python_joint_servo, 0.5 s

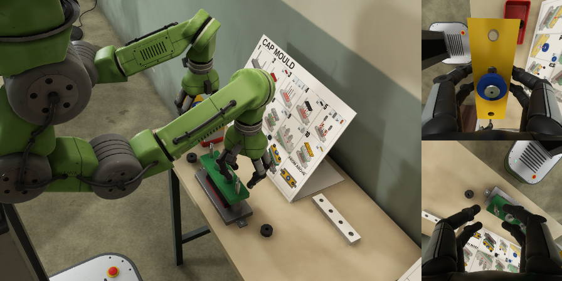R joints 2 -30 80 63 120 149 -7, 446 -211 167, 0 1 -100, -57 82 0, 37, tips 18 -27 147, 18 26 147, -18 27 146, -18 -27 146. L joints -27 -14 73 55 115 154 -40, 451 14 182, -1 1 -100, 100 -3 -1, 49, tips 18 33 146, 18 -32 146, -18 -32 146, -18 33 146. Torso joints 771. Base. Camera 35 -767 920, 37 63 -68, 87 -48 2
right.servo_j([0.043, -0.519, 1.401, 1.093, 2.089, 2.593, -0.129])
right.gripper.move(0.037)
right.move_thumb(0.018, -0.027, 0.147)
right.move_index(0.018, 0.026, 0.147)
right.move_middle(-0.018, 0.027, 0.146)
right.move_ring(-0.018, -0.027, 0.146)
left.servo_j([-0.464, -0.245, 1.280, 0.966, 2.002, 2.685, -0.705])
left.gripper.move(0.049)
left.move_thumb(0.018, 0.033, 0.146)
left.move_index(0.018, -0.032, 0.146)
left.move_middle(-0.018, -0.032, 0.146)
left.move_ring(-0.018, 0.033, 0.146)
torso.move(0.771)
base.move(0.000, 0.000, 0.000)

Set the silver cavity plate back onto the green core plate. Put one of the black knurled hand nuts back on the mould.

right.servo_j([0.262, -0.336, 1.306, 0.805, 2.354, 2.221, -0.499])
right.gripper.move(0.039)
right.move_thumb(0.018, -0.028, 0.147)
right.move_index(0.018, 0.027, 0.147)
right.move_middle(-0.018, 0.028, 0.146)
right.move_ring(-0.018, -0.028, 0.146)
left.servo_j([-0.688, 0.045, 1.111, 0.814, 2.086, 2.588, -0.400])
left.gripper.move(0.034)
left.move_thumb(0.018, -0.003, 0.132)
left.move_index(0.017, 0.016, 0.122)
left.move_middle(-0.019, 0.016, 0.122)
left.move_ring(-0.019, -0.015, 0.123)
torso.move(0.767)
